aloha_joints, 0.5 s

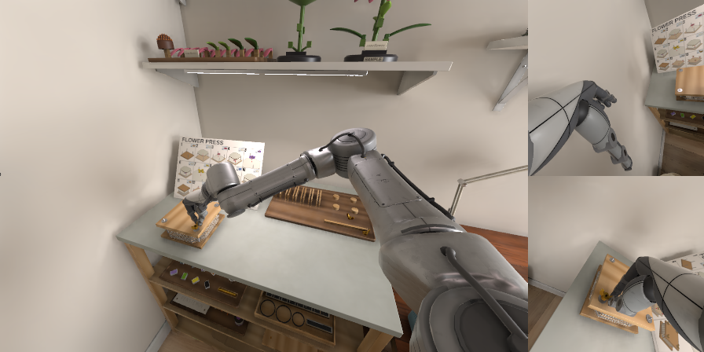R joints 85 54 -92 114 49 -44 63, 663 -54 98, 5 3 -100, 81 58 6, 0, tips 18 45 133, 18 57 135, 7 49 68, -11 46 60. L joints 101 84 -71 97 -89 79 -142, 604 302 379, 0 0 -100, -100 0 0, 104, tips 9 10 133, 25 -112 135, 6 -113 135, -11 -113 131. Torso joints 687. Base. Head -27 30. Camera 136 -39 560, 77 -39 -51, -45 -89 0
[1.766, 1.463, -1.233, 1.692, -1.554, 1.381, -2.482, 1.00, 0.009, 0.010, 0.133, 0.025, -0.112, 0.135, 0.006, -0.113, 0.135, -0.011, -0.113, 0.131, 1.479, 0.934, -1.611, 1.990, 0.857, -0.774, 1.103, 0.00, 0.018, 0.045, 0.133, 0.018, 0.057, 0.135, 0.007, 0.049, 0.068, -0.011, 0.046, 0.060, 0.687, 0.000, 0.000, 0.000, -0.467, 0.528]

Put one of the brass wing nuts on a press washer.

[1.763, 1.464, -1.234, 1.696, -1.556, 1.377, -2.480, 1.00, 0.009, 0.010, 0.133, 0.025, -0.112, 0.135, 0.006, -0.113, 0.135, -0.011, -0.113, 0.131, 1.451, 0.874, -1.578, 2.049, 0.720, -1.114, 1.523, 0.00, 0.021, 0.081, 0.113, 0.026, 0.018, 0.109, 0.007, 0.048, 0.068, -0.011, 0.045, 0.061, 0.689, 0.000, 0.000, 0.000, -0.467, 0.528]
